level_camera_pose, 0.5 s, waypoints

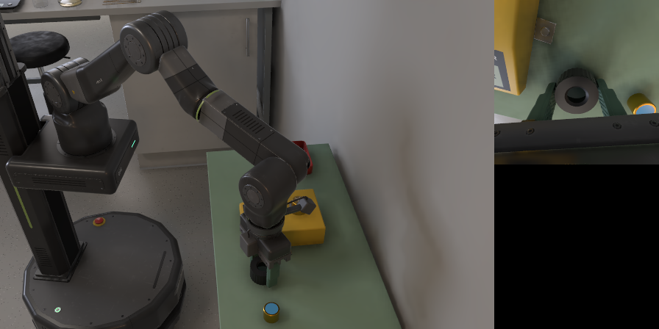R 29 788 631, -1 100 0, 49 1 -87, 53. Camera 1648, 0 63 77, 100 0 0
R507697408499600500549501413053

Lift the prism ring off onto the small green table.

R507698408500600500550501413066
